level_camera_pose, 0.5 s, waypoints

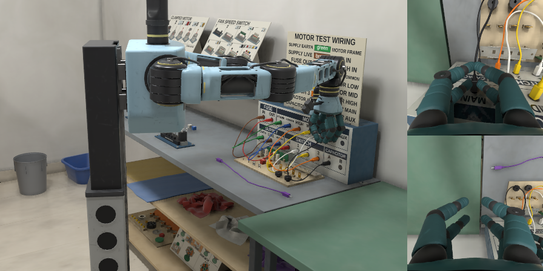R 384 419 1463, 0 100 0, -52 0 86, 20, tips 18 -18 131, 19 18 131, -19 18 131, -19 -18 131. L 429 484 1670, 8 99 -12, -53 14 84, 0, tips 19 4 129, 19 -6 130, -19 -12 131, -19 10 131. Base. Camera 1437, 0 27 96, 100 -1 0
R596605616500600500448500586020t500500500i500500500m500500500r500500500 L607621668508599488447514584000t500500500i500500500m500500500r500500500 B500500500

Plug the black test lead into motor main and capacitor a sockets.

R593607611500600500461500592020 L605619667508599488447514584021t500515502i500487501m500492501r500510501
